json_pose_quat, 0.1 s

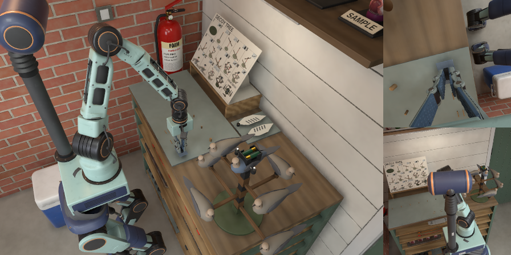R 377 32 50, 0 0 -100, -100 -1 0, 11. Base. Camera 35 -785 1092, 30 63 -72, 90 -43 0
{"arm": {"position": [0.377, 0.032, 0.050], "rotation": [0.000, -0.712, 0.702, -0.003], "gripper": 0.011}, "base": [0.000, 0.000, 0.000]}

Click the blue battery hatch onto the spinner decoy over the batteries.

{"arm": {"position": [0.390, 0.023, 0.092], "rotation": [0.001, -0.743, 0.670, -0.003], "gripper": 0.000}}
